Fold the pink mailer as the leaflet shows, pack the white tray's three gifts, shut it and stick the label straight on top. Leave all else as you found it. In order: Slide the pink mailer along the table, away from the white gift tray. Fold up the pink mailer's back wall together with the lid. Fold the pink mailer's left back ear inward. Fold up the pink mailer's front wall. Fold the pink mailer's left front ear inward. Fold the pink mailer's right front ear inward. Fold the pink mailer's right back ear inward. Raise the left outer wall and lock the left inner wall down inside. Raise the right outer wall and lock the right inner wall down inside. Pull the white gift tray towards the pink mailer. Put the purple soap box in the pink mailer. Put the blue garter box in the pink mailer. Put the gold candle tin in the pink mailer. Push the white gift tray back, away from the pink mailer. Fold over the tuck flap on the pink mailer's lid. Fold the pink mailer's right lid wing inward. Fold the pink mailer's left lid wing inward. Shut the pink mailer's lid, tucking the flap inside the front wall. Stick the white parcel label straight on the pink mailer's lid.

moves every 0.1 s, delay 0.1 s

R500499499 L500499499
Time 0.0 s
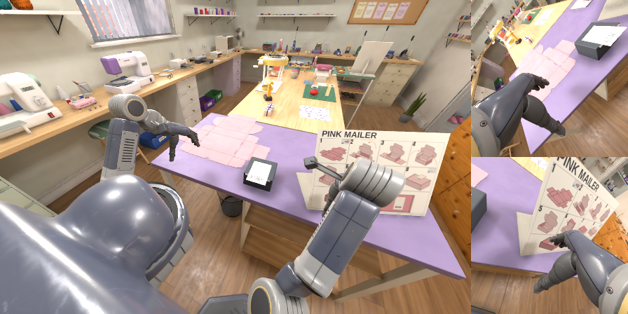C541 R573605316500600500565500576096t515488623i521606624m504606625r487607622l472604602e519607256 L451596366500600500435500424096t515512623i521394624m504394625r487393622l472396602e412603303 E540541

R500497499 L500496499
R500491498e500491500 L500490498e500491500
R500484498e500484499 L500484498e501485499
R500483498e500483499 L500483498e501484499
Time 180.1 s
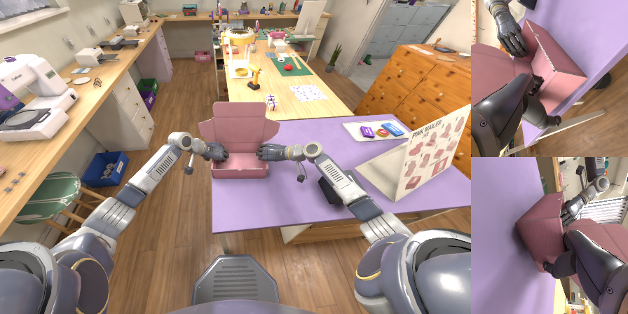C551 R533647368477574564403482485007t514535624i521557624m504557623r488558621l473560609e597610272 L475651366494591540400494498060t515491624i521416625m504416626r487415622l473413609e413611284 E498551

R497513500t502507498m500499500e496504500
R497516500500499501500t503507498e496504500
R497520500t503508497i500499499m500501501 Li506487500
R497522500
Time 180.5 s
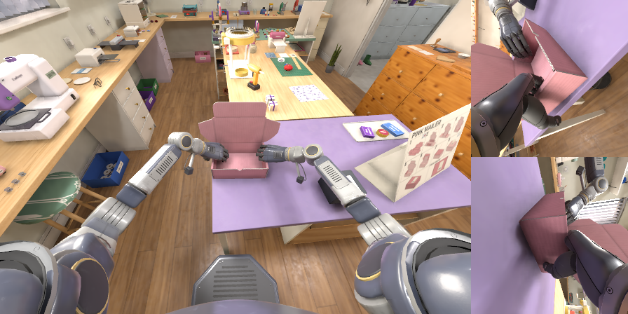C551 R533649369474573564403479485008t513534624i521557625m504557624r488557621l473560609e596612272 L475651367494591541400494498060t515491624i521415626m504416626r487415622l473413609e413611285 E498551

R498522500
hold
Rt504508498
Li506489499
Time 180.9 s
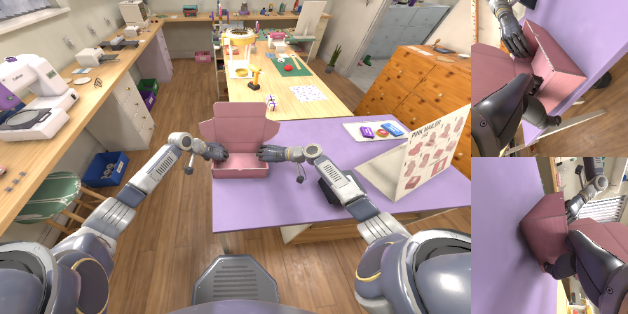C551 R533650369474574562403479485008t512534623i521556624m504558624r488557621l473560609e596611273 L475651367494591541400494498061t515491624i521415626m504416626r487415622l473413609e413611285 E498551

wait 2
R497515501505499498500
R497510501505500497500t503506499
R497505501504501496500t501502500 Li506489500
R496501501504501497500t499499500i500501500m500501500r500501500l500501500
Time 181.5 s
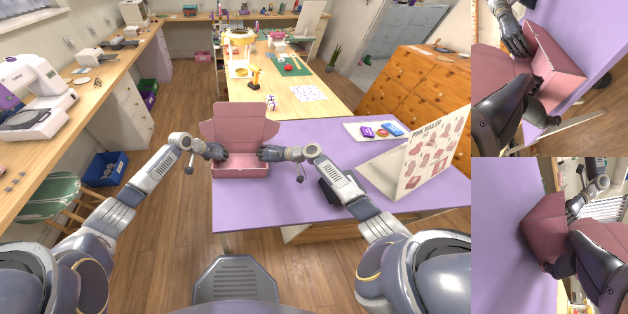C551 R533649368476575562403481486008t512535623i521557624m504558624r488558621l473560609e597611272 L475651367494591541400494498060t515491624i521416625m504416626r487415622l473413609e413611285 E498551

R496500501503501498500t499497500i500502500m500502500r500502500l500502500
R497500500502501498500t499500500i500500499m500501500r500501500l500501500 Li506488500
R498500500501501499500t499500499i500501500m500501500r500501500l500501500
R499500500500501499500t499498499i500504500m500504500r500504500l500504500 Li506488499
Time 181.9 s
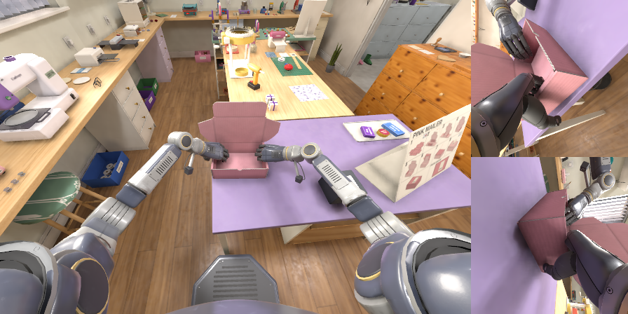C551 R532649368481575563402485487013t512531624i521558624m504559624r488559621l473562609e597610272 L475651366494591540400495498060t515491624i521416626m504416626r487415622l473413609e413611284 E498551

R499500500499501499500t501490500i500512502m500511501r500510500l499513500
R500500500499501499500t503488500i500512501m500511501r500510500
R500500500t503492501r500509500 Li506488500
Rt502498500i500504500l500502500
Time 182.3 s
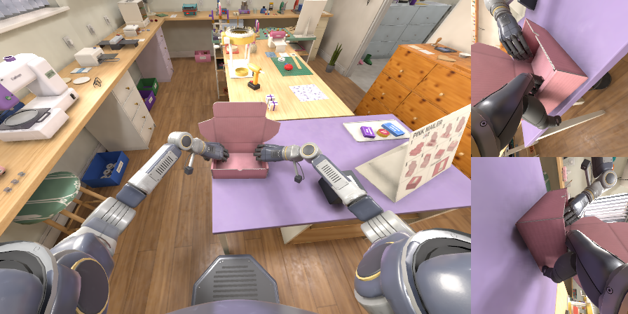C551 R532649368482576563402486489030t513523624i521568625m504569625r488567621l472572609e598609272 L475651366494591540400495498060t515491624i521416625m504416626r487415622l473413609e413611284 E498551

Rm500501500
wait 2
Li505488500
R501501500
R502502500
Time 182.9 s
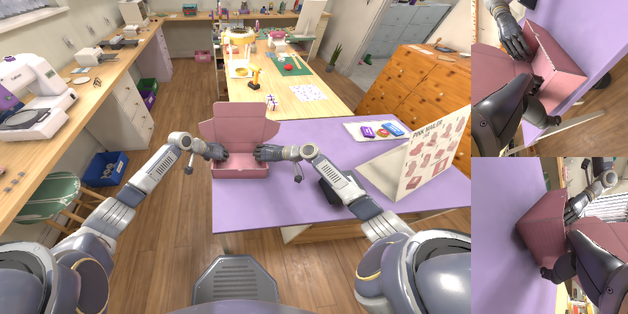C551 R532649368483576563402486489035t515521624i521571625m504571625r488572621l472574609e598609272 L475651366494591540400495498060t515491624i521416625m504416626r487415622l473413609e413611284 E498551

hold
hold
hold
R502501501500499500500t500504500i500497500m500495500r500495500l500496500 L500504498498499504500t500495500i501502501m500505500r500505500l500505500
R503501502 L498497499498498504500i500504500
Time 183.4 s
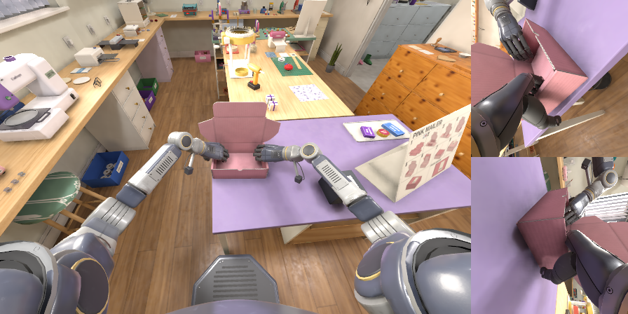C551 R533649368483576563402486489035t515521624i521571625m504571625r488572621l472574609e598610272 L475651366494591540400495498060t515491624i521416625m504416626r487415622l473413609e413611284 E498551

Ri500496500m500495500r500495500l500495500 L499496500t500495500i500504500m500505500r500505500l500505500
Rt500503500i500497500m500495500r500495500l500495500 Lt500496500i499504500m500506500r500505500l500505500
Ri500497500m500495500r500495500l500495500 L500498498501500501500t500496500i499505500m500506500r500505500l500505500
Rt500503500i500497500m500495500r500495500l500494500 Lt500496500m500506500r500505500l500505500
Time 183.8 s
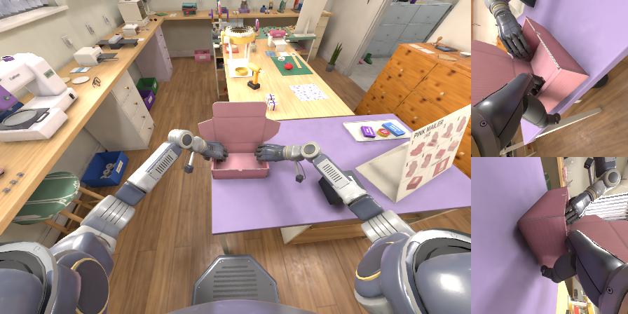C551 R533649368482576562402486489026t515525624i521567625m504565625r488566621l472569609e598609271 L475650365491592538400491497050t515485624i521419626m504422626r487421622l473420609e412610284 E498551

Ri500497500m500495500r500495500l500494500 Lt500496500i500505500m500506500r500505500l500505500
Rt500503500i500497500m500495500r500495500l500494500 Lt500496500i500505500m500506500r500505500l500505500
Rt500503500i500497500m500495500r500495500l500494500 Lt500496500i500505500m500506500r500505500l500505500
Rt500503501i500497501m500495500r500495500l500494500 Lt500496500i500506500m500506500r500505500l500505500
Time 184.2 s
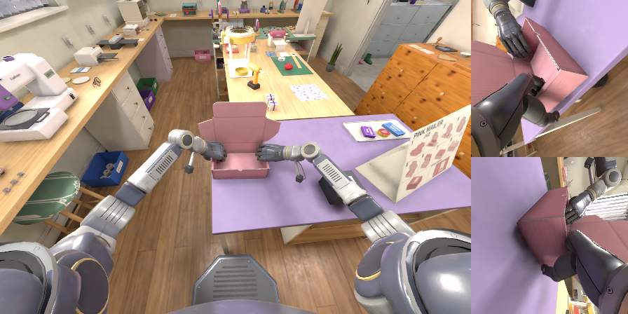C551 R533649368482576563402486489017t515529624i521563625m504558625r488559622l472560610e598609271 L475650365490592539400491497037t515480624i521426626m504431626r487429622l472428609e412610284 E498551

Rt500504501i500496501m500495500r500495500l500494500 Lt500496500i500506500m500506500r500505500l500505500
Rt500504500i500495500m500500499r500495500l500496500 Lt500495500i500506500m500506500r500505500l500505500
Rt500504500i500493500m500502500r500496500l500500499 Lt500495500i500506500m500506500r500505500l500505500
Rt500501500i500493500r500500499 Lt500495500i500506500m500506500r500505500l500505500
